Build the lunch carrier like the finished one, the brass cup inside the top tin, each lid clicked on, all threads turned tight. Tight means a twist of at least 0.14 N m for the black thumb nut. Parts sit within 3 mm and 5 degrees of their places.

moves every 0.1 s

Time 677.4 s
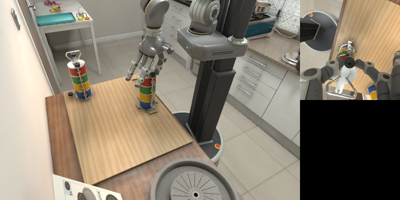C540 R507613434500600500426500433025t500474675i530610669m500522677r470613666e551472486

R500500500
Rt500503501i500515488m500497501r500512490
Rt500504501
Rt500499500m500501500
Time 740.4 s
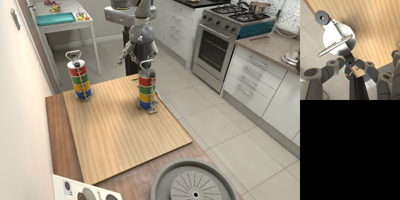C540 R495611459500600500400500502025t500474675i530605672m500523677r470604672e472499545

R499500499499446500500
R500500500499447500500i500502499m500501500r500503498
R501499501500447500500i500504497r500505497e483502495
R500499500501446500500t500499500i500505497r500505497
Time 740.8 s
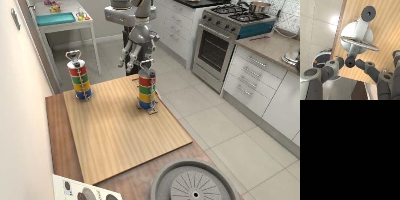C540 R495611459500600500431500428026t500474675i530607670m500524677r470607670e465500544

R499500499500447500500i500507495r500507496
R500501500500447500500i500507495m500501501r500507495
R500500501500459500500
R500499500500481500500i500506495r500506495
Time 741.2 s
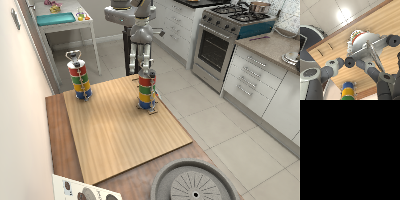C540 R495611459500600500491500400028t500473676i530615665m500524678r470615665e460501542

Rt500499500i500507495m500501500r500507495
hold
Rr500503498
Rt500501500i500504497m500499500r500504497
Rt500505499i500502498m500492498r500501499
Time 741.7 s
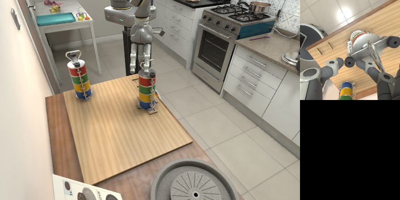C540 R495611459500600500492500400028t500473676i530622660m500524678r470622659e460501542

R500500500500513500500t500510497i500498502m500484495r500497503
R499500500500534500500t500514495i500492506m500480492r500493506
R499500501500549500500t500511496m500484494r500491507
R499500501500553500500t500512496i500492506m500483493r500491506
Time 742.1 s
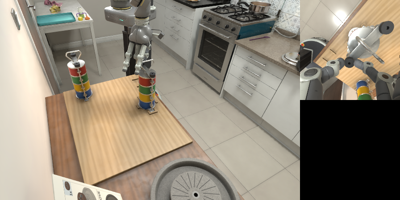C540 R495611459500600500449500414020t500476675i530616664m500520676r470616664e463500543

R499500501500553500500i500492505r500493505
R500500501500553500500i500492505r500493504
R500499501500554500500i500492505r500492505
R500499501500554499500i500492505
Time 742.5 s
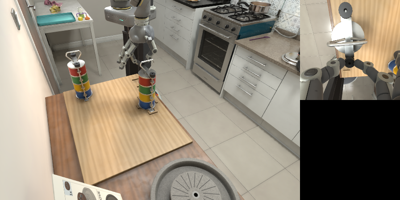C540 R495611459500600500402500478020t500476675i530607670m500520676r470606671e470499545

R500500501500553500500i500492505r500494503
R500499501500553500500i500492504
R501500501500541500500t500506498i500498501m500491497r500499500
R501500501500518500500t500501500i500505497m500499500r500503499
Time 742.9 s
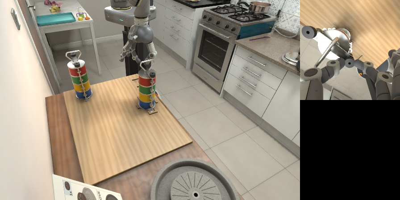C540 R495611459500600500414500551020t500476675i530598675m500520677r470600674e475499546

R500500500500491500500t500498500m500501500e494500499
R500500500500466500500m500501500r500502499
R500500500500451500500
R500500500500446500500
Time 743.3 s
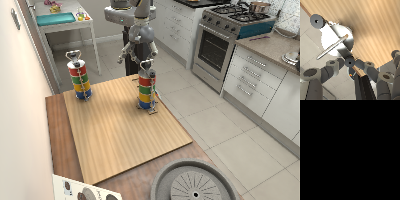C540 R495611459500600500401500512025t500474675i530604671m500522677r470603673e471499545

R499500499500446500500t500501500
R499500499500447500500
R500500500500447500500
R500500500500446500500
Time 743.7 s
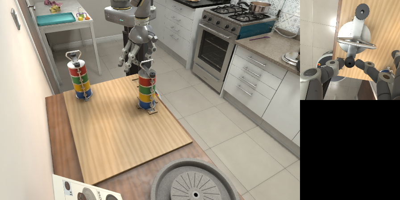C540 R495611459500600500424500435024t500475675i530604671m500522677r470604672e466500544

R500500500500446500500
R500500500500447500500
R500500500500460500500i500520486m500499500r500521485
R499499500500481500500t500506498i500515490m500491497r500516489
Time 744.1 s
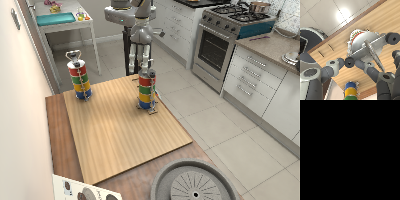C540 R495612459500600500488500401024t500475675i530609669m500522677r470609669e461501542

R500499500500508500500t500511497i500503498m500483494r500504497
R499500500500535500500t500513496i500493505m500481493r500495504
R499499501500550499500t500513496i500492506r500495504
R499499501500554499500i500492505r500498501e509497504
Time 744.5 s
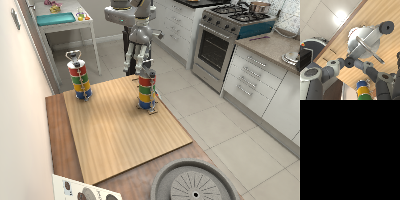C540 R495611459500600500450500414020t500476675i530612667m500520676r470612668e463500543

R500500501500553500500i500492505m500482493r500498502
R500500501500553500500i500492505m500481493r500498501
R500499501500554500500i500492504r500497502
R500499501500554500500
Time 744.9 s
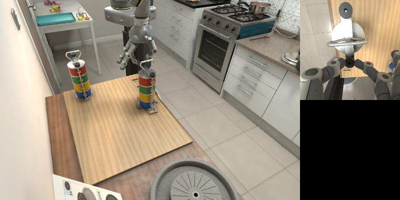C540 R495611459500600500402500478020t500477675i530602673m500520677r470606671e469499545

R500500501500553500500i500495502r500502499
R500500501500553500500i500495502
R500499501500541500500t500506498i500498501m500490497r500502499
R501499501500519500500t500501500i500502499m500499500r500498501
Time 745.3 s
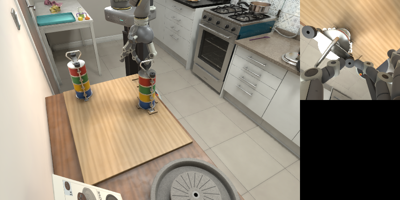C540 R495611459500600500414501551020t500477675i530596675m500520677r470607671e475499546

R500500501500491500500t500498500m500501500
R500500500500465500500t500498500m500502500
R500500500500451500500
R499500499500447500500i500502499r500505497
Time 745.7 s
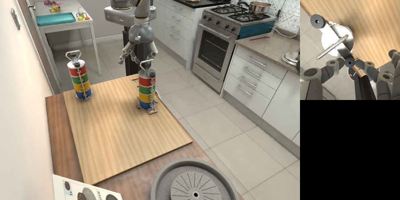C540 R495611459500600500401500512025t500475675i530599674m500523677r470601675e472499546

R499500499500446500500i500502499
R500500500500446500500e483501495
R500500500500447500500
R500500500500447500500i500504498m500501500r500504497
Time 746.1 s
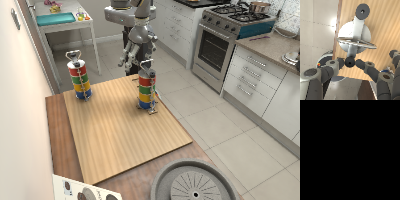C540 R495611459500600500424500435025t500474675i530601673m500523677r470605672e465500543

R500500500500446500500
R500500500500447500500
R500500500500459500500i500521485m500499500r500521484
R500500500500481500500t500504499i500517488m500492498r500519485
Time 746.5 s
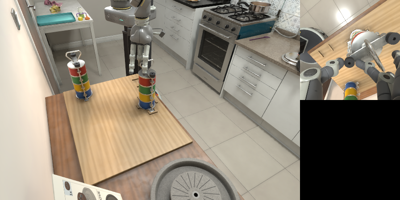C540 R495612459500600500489500401026t500474675i530609669m500523677r470607671e460501542

R500499500500508500500t500509497i500506496m500485495r500512491
R500499500500533500500t500513496i500492506m500481493r500498502
R499499501500548500500t500511496i500492506m500485494r500492506
R499499501500553500500t500512496i500492505m500484494
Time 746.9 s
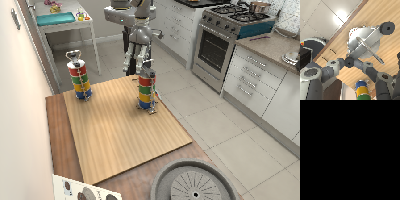C540 R495612459500600500451500413020t500476675i530613666m500519677r470616665e463500543

R500500501500553500500i500492505r500493505
R500499501500553500500t500513496i500492505m500482493
R500499501500554500500i500492505r500501499
R500499501500553500500i500492504e510499504
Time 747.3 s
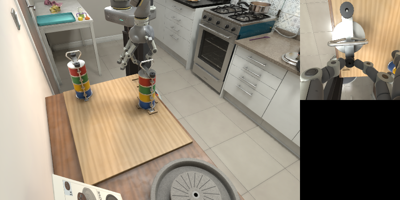C540 R495612459500600500403500476019t500477675i530603672m500520677r470605672e469499545

R500499501500553500500i500493503
R500500501500553500500
R500499501500543500500t500507498i500499501m500489497r500503498
R500499501500521500500t500501500i500503499m500499500r500501499
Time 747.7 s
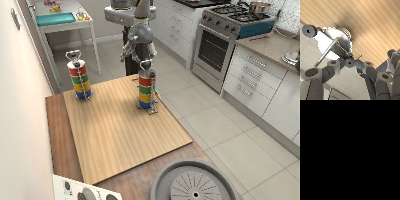C540 R495611459500600500413500550020t500477675i530597675m500520677r470603674e474499546

R500500500500495500500t500499500m500501500
R500500500500468500500t500498500i500502499m500502500
R500500500499451500500
R499500500499447500500m500500499
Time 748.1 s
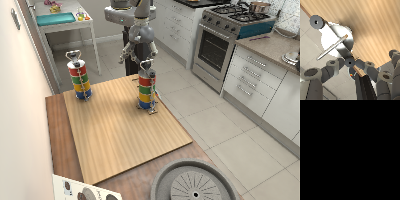C540 R495612459500600500401500514025t500475675i530600674m500523678r470598676e471499545

R500499500500447500500i500504498m500501499r500509495
R500499499500447500500m500501500
R500500499500446500500
R500500500500446500500t500499500i500507496r500509494
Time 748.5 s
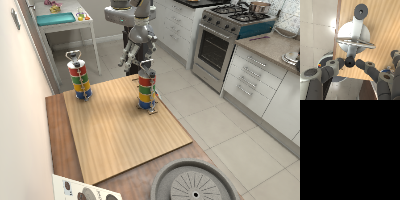C540 R495611459500600500423500437026t500474675i530603672m500524677r470604673e465500544

R500500500500447500500i500511493m500501500r500508494
R500500500500448500500i500509494r500508494
R500500500500457500500t500499500i500509494
R500500501500478500500
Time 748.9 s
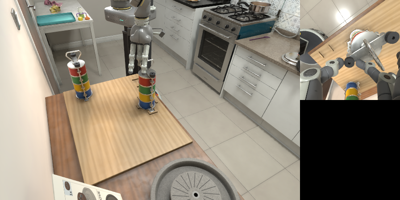C540 R495611459500600500487500401028t500473675i530614665m500524677r470608670e460501542

R500500501
Rm500501501
Ri500501499
Rt500501500i500507494r500517487
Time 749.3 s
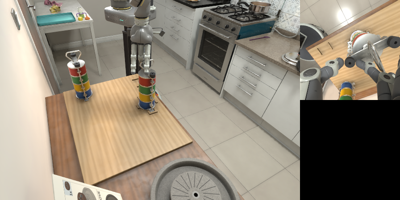C540 R495611459500600500492500400028t500473675i530618663m500525678r470608670e460501542

Rt500503500i500506495m500495499r500516488
R500500499500507500500t500508498i500501499m500488496r500510492
R499500499500524500500t500513496i500494505m500480493r500498501
R499500500500537500500t500514495i500492507m500481493r500492506
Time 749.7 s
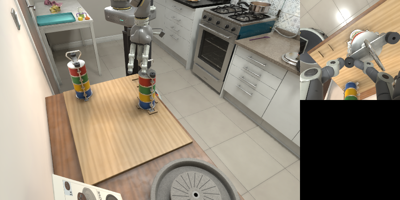C540 R495612459500600500476500403021t500476675i530620661m500520676r470620661e461501542

R500499501500542500500t500514495i500492506r500492506e507498502
R499500501500542500500i500492506r500492506
R498500501500542500500i500494504r500492505
R499500502500543500500t500512496m500481492r500492505
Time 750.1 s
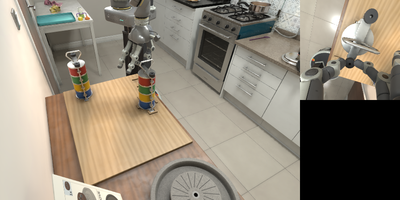C540 R495611459500600500422500437019t500478675i530608670m500520677r470610669e465500543

R500500501500543500500r500492505
R500501501500536500500t500507498i500502499m500488496r500497502
R499501501500519500500t500501500m500498500r500503498
R499502502t500498500m500501500r500505497
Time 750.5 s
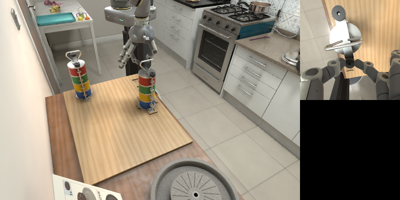C540 R495611459500600499402500481020t500477675i530605672m500520677r470605672e469499545

R500504501t500497500m500502500
R500505501
Rm500501500
hold
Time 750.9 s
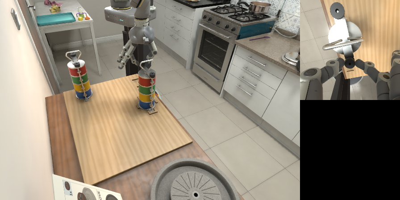C540 R495613459500600500402500482025t500475675i530606671m500523677r470608669e469500544

R500500500500500500500
R500500500
R500500500500494500500
R500499500500480500500
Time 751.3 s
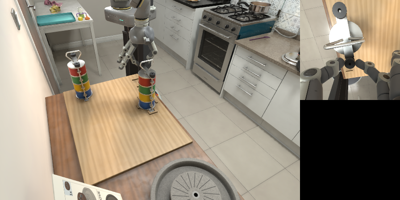C540 R495613459500600500403500474025t500474675i530606671m500523677r470608669e469500544

R499500500500469500500
R499500500500465500500
R500500500500470500500t500501500
R500500500500484500500
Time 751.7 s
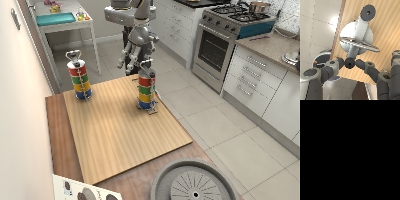C540 R495613459500600500425500434025t500475675i530606671m500523677r470608669e465500543

hold
hold
Rt500498501i500518485m500497501r500516487
hold
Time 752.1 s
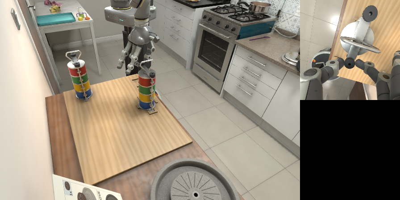C540 R495613459500600500426500433025t500474675i530613667m500522678r470616664e465500543

Rt500501500i500515488m500499500r500512490
Rt500511497i500507494m500486495r500501500
Rt500519493i500500499m500474488r500496504
Rt500523491i500494505m500467484r500492506
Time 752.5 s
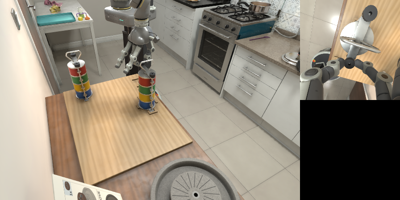C540 R495613459500600500426500433019t500476675i530617663m500519677r470621661e465500543

R500499501500506500500i500493505r500492506
R500499501500520500500t500523491i500495504r500492506
R500499501500531500500i500495503r500492505
R500499500500535500500t500522491i500494504m500467484r500492505
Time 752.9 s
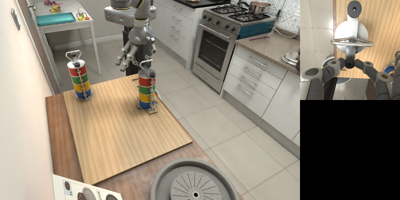C540 R495613459500600500408500461019t500477675i530610669m500519677r470610668e467500544

R500499500500530500500t500513495i500498502m500479491r500497502
R499499500500517500500t500502499i500503498m500496499r500504498
Rt500499500m500501500r500506496
Rt500498500m500502500r500504497
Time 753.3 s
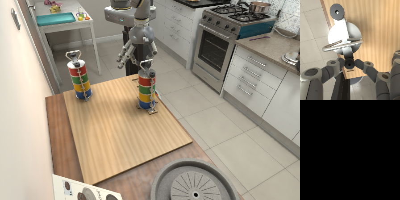C540 R495612459500600500402500482023t500475675i530608670m500521678r470612667e469500544

Rt500498500i500504497m500502500
hold
hold
Rt500499499
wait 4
R501500500500497500500
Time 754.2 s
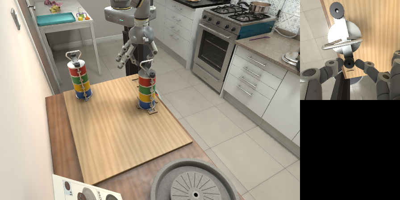C540 R495613459500600500402500482026t500473675i530608670m500522678r470613666e469500544

R501500500500485500500i500505496m500501500r500501500
R500500500500472500500t500500501m500502500r500505496
R500500500500465500500i500505496
R500500500500467500500i500513490m500502500r500506495
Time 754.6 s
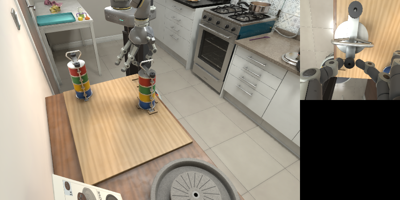C540 R495613459500600500415500447028t500473675i530608670m500524678r470617663e467500544

R500499500500480500500i500513490r500506495
Ri500510492r500506496
R500500500500499500500t500499500m500501500r500504497
Rt500503500i500508493m500497500
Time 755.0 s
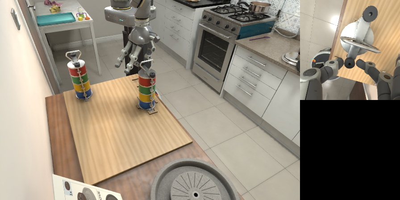C540 R495612459500600500426500433029t500473675i530616664m500525678r470624657e466500543

Rt500504500m500496500
Ri500508493
Rt500499500m500500501
Rt500505498i500502498m500491497r500498502
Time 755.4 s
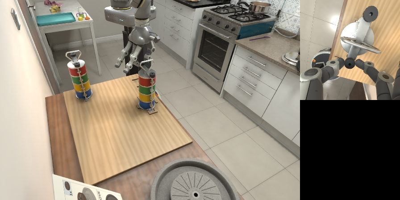C540 R495613459500600500426500433025t500474676i530622660m500522678r470624657e466500543

Rt500513495i500498502m500480492r500494505
R499500501500503500500t500514495i500493505m500480491r500493506
R499499501500515500500t500512496i500492506m500483493r500492506
R499499501500529500500t500514495i500492506m500480492r500492506
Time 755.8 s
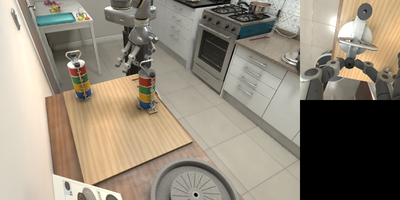C540 R495613459500600500416500446020t500476675i530614666m500519677r470616664e466500543

R500499501500535499500t500516494i500492505m500477490r500492506
R500499500500533500500t500513496i500495503m500481493r500495503e505499502
R500499500500521500500t500504499i500501499m500493498r500501499
Rt500499500i500506496m500501500r500505496
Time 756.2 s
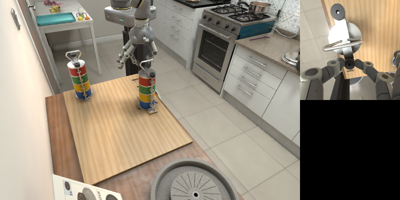C540 R495613459500600500402500482021t500476675i530609669m500520677r470612667e469500544

Rt500497500m500502500
hold
hold
hold
hold
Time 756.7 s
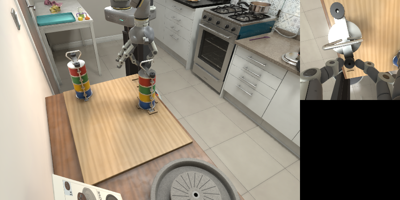C540 R495613459500600500402500482025t500473675i530613666m500522677r470615664e469500544

R500500500500485500500
R500500500500469500500
R500500500500464500500t500501500
R500500500500467500500
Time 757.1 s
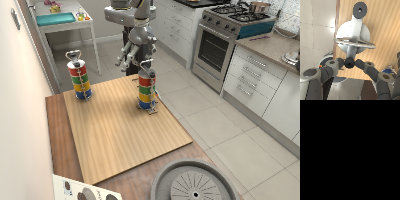C540 R495613459500600500419500442025t500474675i530613666m500522677r470615664e466500543

R500500500500480500500i500503498m500501500r500502498
hold
R500499500500499500500m500501500r500502499
Rt500498501i500509492m500498501r500508494
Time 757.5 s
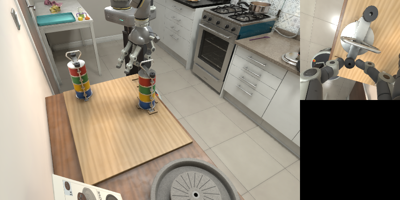C540 R495612459500600500426500433026t500474675i530617664m500523677r470618662e465500543

Rt500502500i500507494m500497500r500506495
Rt500509497i500501499m500486495r500499500
R500500501t500519493i500492506m500473488r500492506
R500500501500503500500t500523491i500492506m500467484
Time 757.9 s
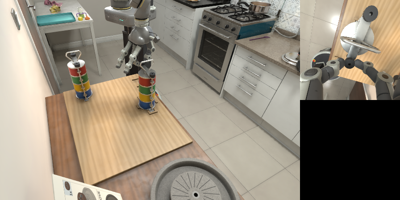C540 R495613459500600500426500433020t500476675i530617663m500520677r470617662e465500543

R500500501500516500500i500492506m500468485r500492506
R500499501500529500500i500492505r500492505
R500499501500534500500i500492505r500492505
R500500500500533500500t500516494i500495503m500475489r500495503
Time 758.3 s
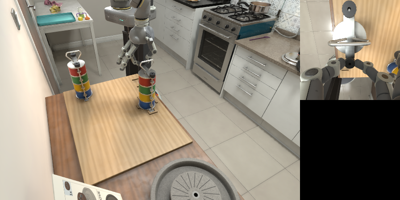C540 R495613459500600500405500469019t500477675i530608669m500519677r470608669e468500544

R500500500500521500500t500505498i500502499m500491497r500502499
R499500501500508500500t500499500i500505497m500501500r500505497
Rt500498500i500505497m500502500
R499500502t500498500m500502500
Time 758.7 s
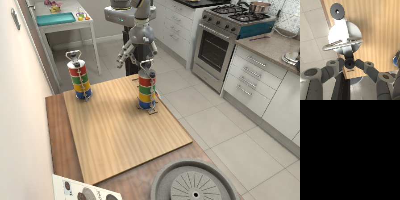C540 R495613459500600500402500482024t500475675i530612667m500522677r470612667e469500544

hold
hold
hold
R500497500t500497500i500501499m500503500r500501499
R500493500t500495500i500506495m500505500r500507495
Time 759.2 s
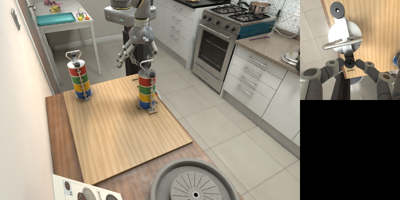C540 R495612459500600500402500482026t500474675i530613666m500523677r470612666e469499545

R500486500t500496501i500509493m500505501r500509493
R499480500i500509493m500504501r500508494
R499472500t500498501i500506495r500506495
R498467502499500500500t500499500i500504497r500504497
